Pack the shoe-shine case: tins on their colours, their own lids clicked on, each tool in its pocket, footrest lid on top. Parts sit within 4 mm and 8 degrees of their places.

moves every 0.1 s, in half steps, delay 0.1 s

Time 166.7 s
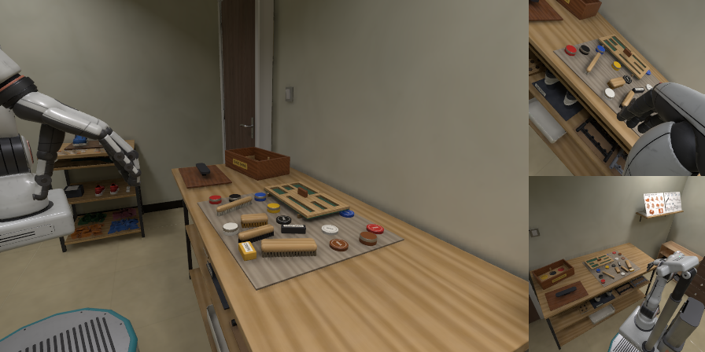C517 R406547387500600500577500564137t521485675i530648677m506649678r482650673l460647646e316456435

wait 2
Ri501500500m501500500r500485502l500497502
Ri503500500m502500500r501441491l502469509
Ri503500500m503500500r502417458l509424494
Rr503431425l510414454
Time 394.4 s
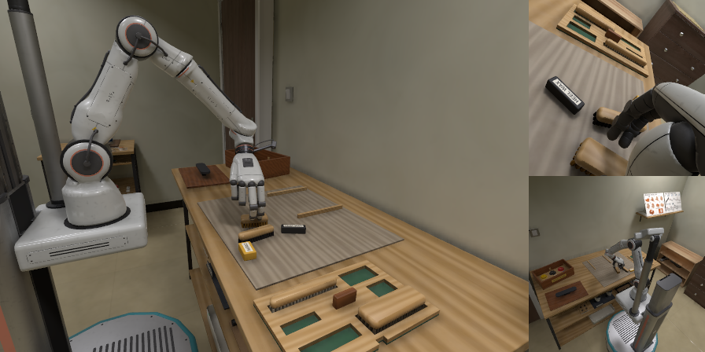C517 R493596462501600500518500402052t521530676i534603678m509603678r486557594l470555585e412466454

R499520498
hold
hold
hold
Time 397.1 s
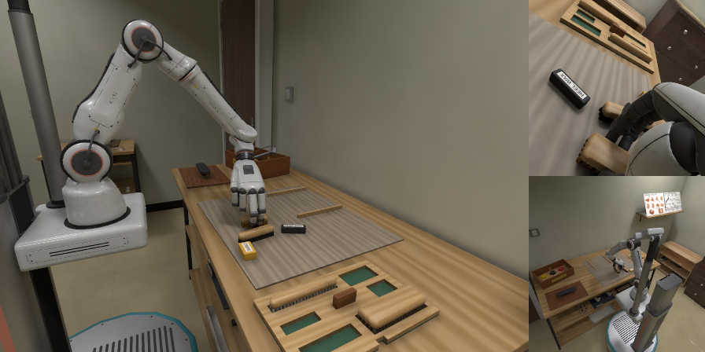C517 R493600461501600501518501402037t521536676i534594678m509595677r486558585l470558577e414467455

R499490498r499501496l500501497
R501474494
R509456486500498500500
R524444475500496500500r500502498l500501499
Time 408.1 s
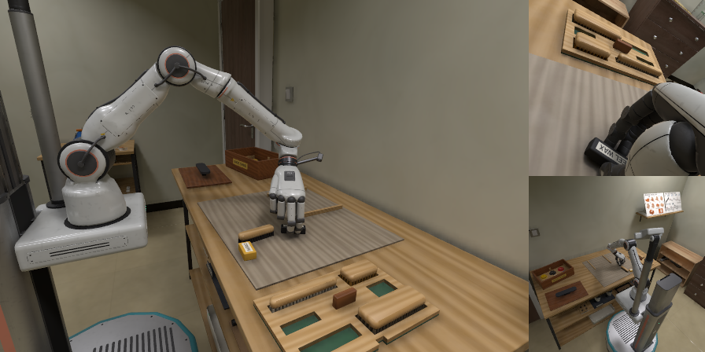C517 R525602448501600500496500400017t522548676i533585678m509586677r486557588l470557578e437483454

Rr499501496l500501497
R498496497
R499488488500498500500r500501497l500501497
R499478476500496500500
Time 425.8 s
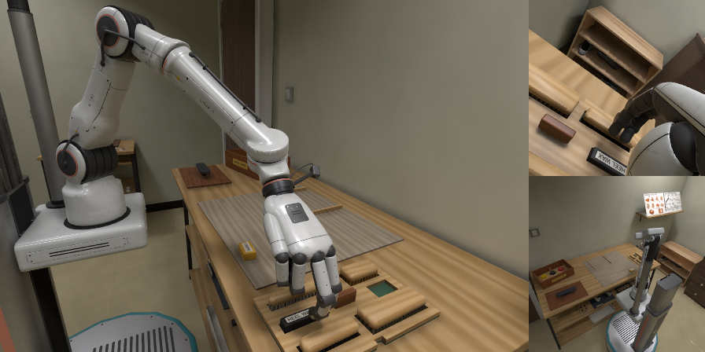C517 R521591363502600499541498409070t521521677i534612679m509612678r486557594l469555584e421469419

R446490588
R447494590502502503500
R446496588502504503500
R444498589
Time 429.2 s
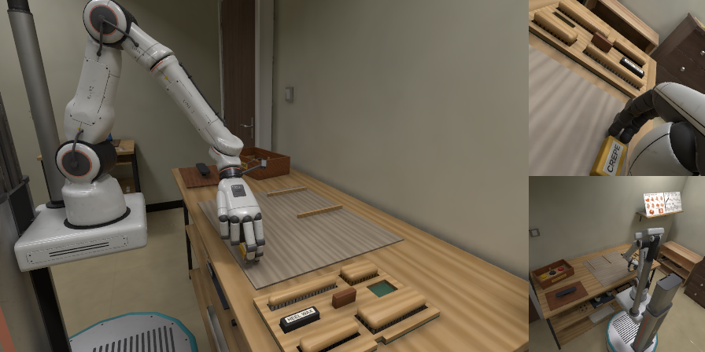C517 R490602415501600500535500406066t521523677i534610679m509611678r486557594l469555584e405461437

Rt500505500i500493500m500495500
Rt500499500i500493500m500495500
Ri500499500m500495500
Rt501504499i499497499m500499499
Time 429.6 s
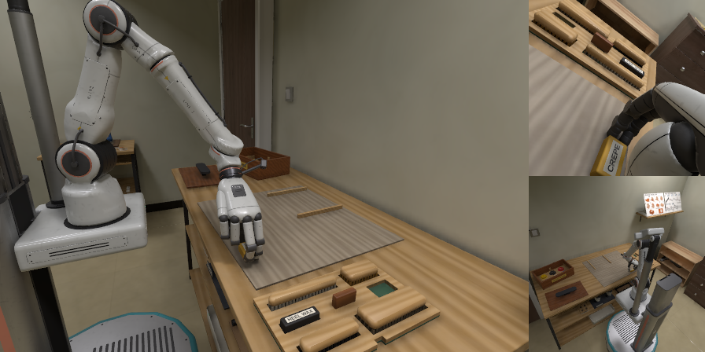C517 R490602415501600500535500406058t521525677i534603679m509605678r486557594l469555584e405461437

Rt501513498i499495499m499498499r500501497l501501498
Rt502520497i499491498m499495498r500500496l501501496
Rt501521497i499489498m499492498r500500496
Ri499488498m500491498r500500496l501501496
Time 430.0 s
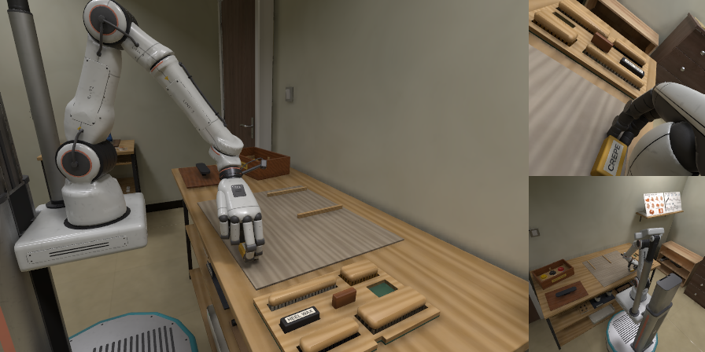C517 R490602415501600500535500406054t521529676i534603678m509604678r486557591l470556581e405461437

Ri499488498r500500496l501501497
Rr500501496l501501497
R500498500r500501496l500501497
hold
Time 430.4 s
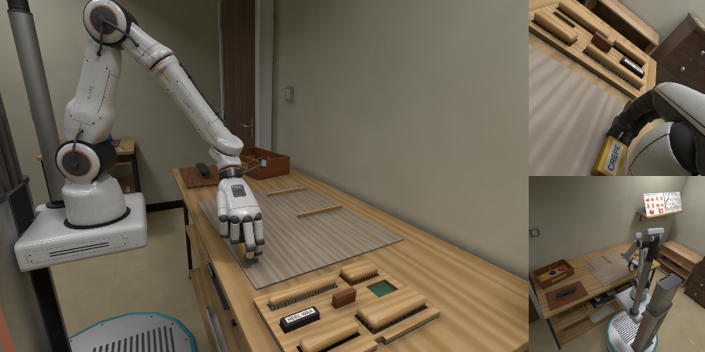C517 R490602416501600500535500406052t521530677i534602678m509603677r486558586l470557577e405461437

R500496500r500501496l500501497
R500482500
R503464498500498500500r500501497l500501497
R511436494500494500500r499502498
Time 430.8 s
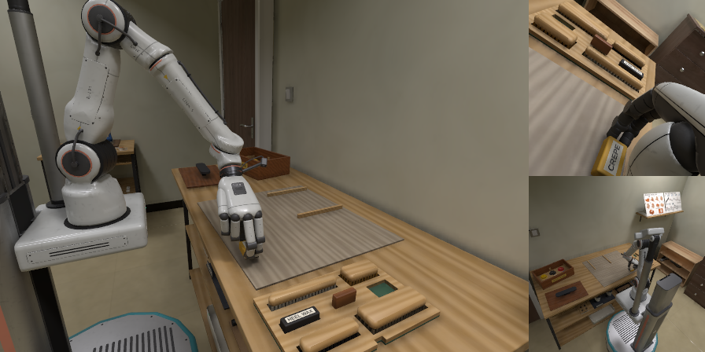C517 R490599416501600500535500406052t521530677i534602678m509603677r486558582l470559574e404460437

R520416490500488500500
R537408482500476500500
R554410475500468500500r500502499
R570422470500460500500
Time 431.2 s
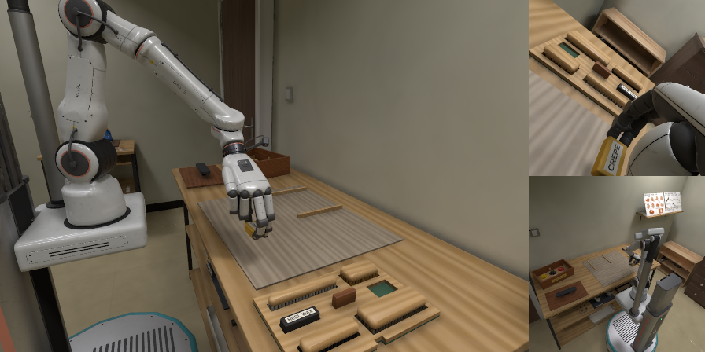C517 R496582413501600500548500412052t521530677i534602678m509603677r486560580l469559572e393457435

R578438467500456500500
R581454464500452500500
R578466464499452498500
R575478466500456497500
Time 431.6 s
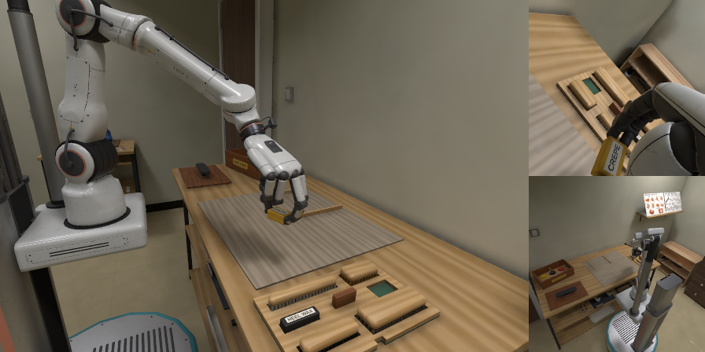C517 R513569405499600500575501434052t521530677i534602678m509603677r486561580l469559572e393457433

R567486470500462497500
R563492470499464496500
R557498472499466496500
R555500474500466497500
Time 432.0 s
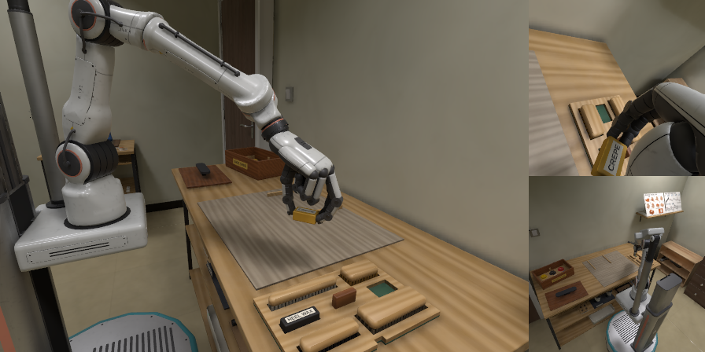C517 R528566399499600499591501459052t521530677i534602678m509603677r486561580l469559572e403460429

R555504474500468497500
R556510475502468496500
R555514476502466496500
R561520474500462497500
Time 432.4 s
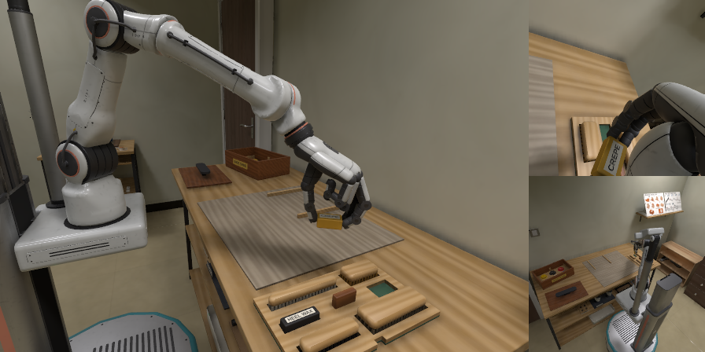C517 R541567393500600499599500483052t521530677i534602678m509603677r486561580l469559572e414465423

R568528471502460499500
R572538469502458499500
R572548469503458498500
R565560474503460498500
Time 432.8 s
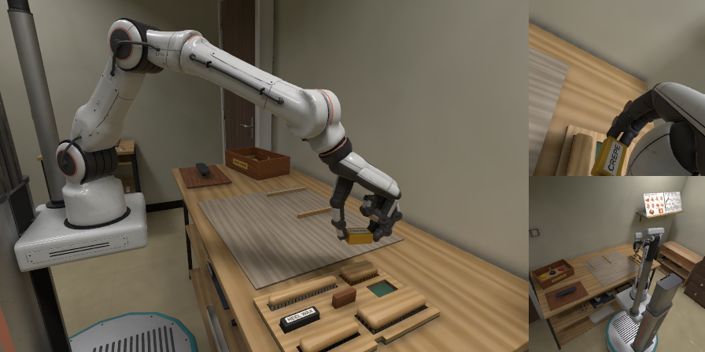C517 R556574386499600499599501515052t520530677i534602678m509603677r486561580l469559572e430477414

R558572477503464498500
R547576482502472496500
R532576489500482497500
R516568495502490499500
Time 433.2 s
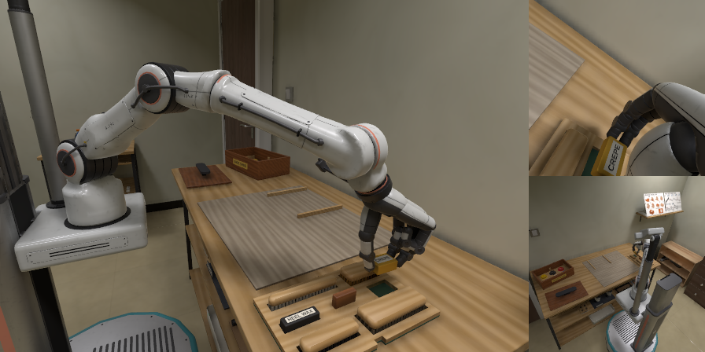C517 R569589381500600499592500539052t520530677i534602678m509603677r486561580l469559572e446498404

R506548501502494499500
R500528500
R498512501
hold
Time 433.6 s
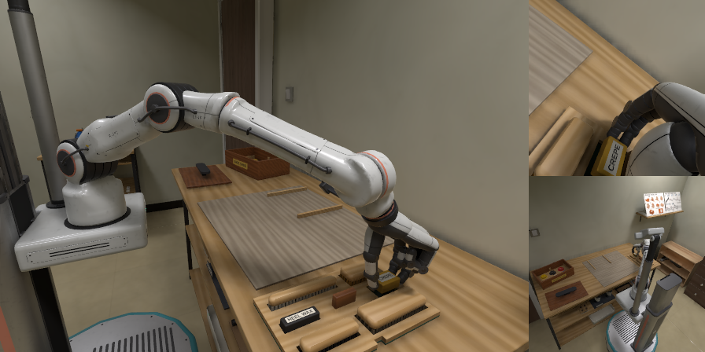C517 R570598380500600500590500543052t520530677i534602678m509603677r486561580l469559572e451508401

hold
hold
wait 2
R497496502
R497494502
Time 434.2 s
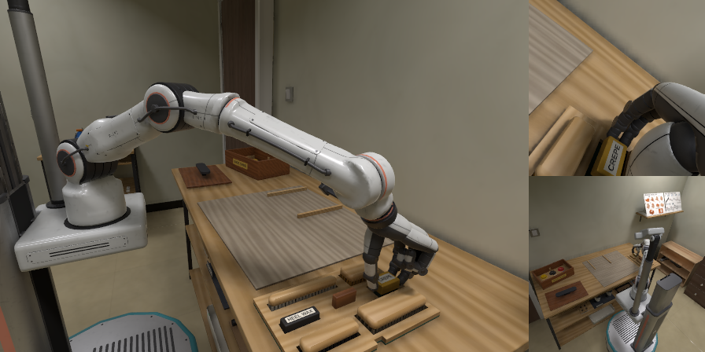C517 R570599380500600500591500542052t520530677i534602678m509603677r486561580l469559572e451508401

hold
hold
R486502498502500496500
R476504495501500494500
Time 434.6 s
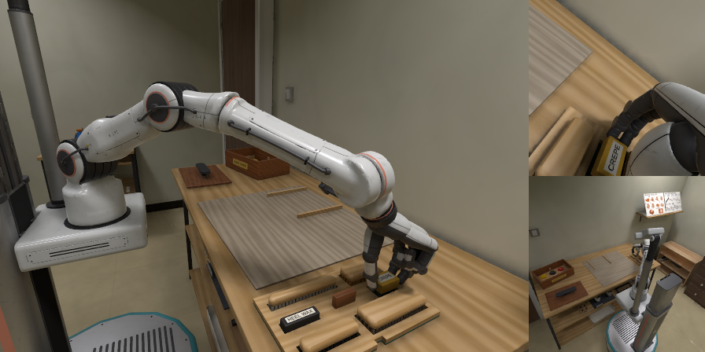C517 R570598380501600500591499543052t520530677i534602678m509603677r486561580l469559572e451507402

R480500497489500496500
R492494506477498500500
R498498507481498502500
R498504504
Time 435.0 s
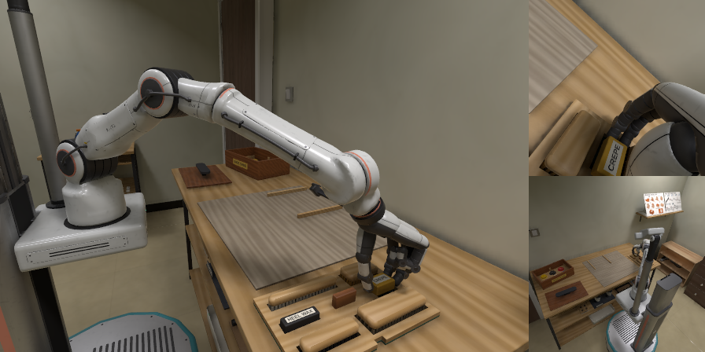C517 R567599380503600491590501543052t520530677i534602678m509603677r486561580l469559572e448501404

R498504504
R500502510
R499504506507500500500
R499506498516500498500
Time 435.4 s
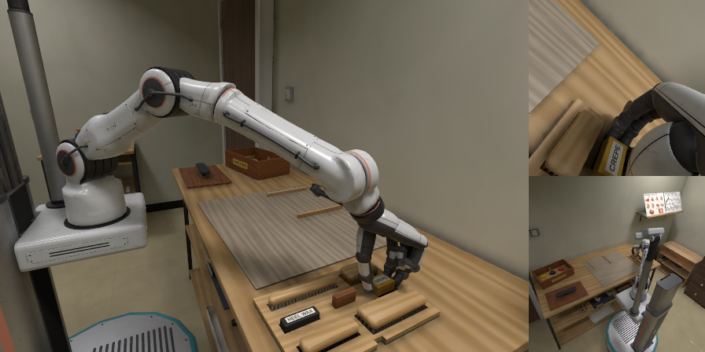C517 R568600381502599490590502543052t519530676i534601678m509603678r486561580l469559572e448500405

R497506492519500498500t505518496
R497506492514500499500
hold
R496506501504500499500
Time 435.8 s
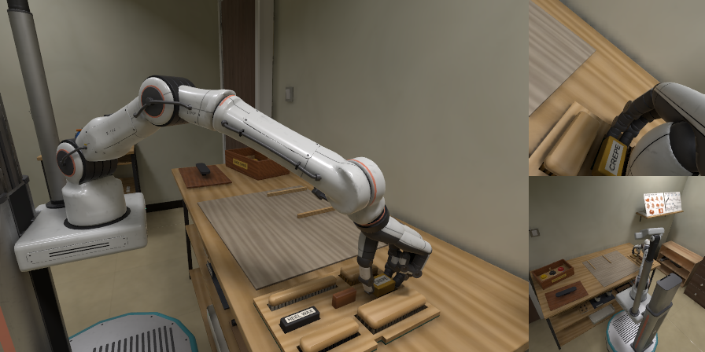C517 R568600380503600501590497543051t520530676i534602678m509603678r486561580l469559572e449505401

R496506501
hold
R497504502
R497494502500500500500
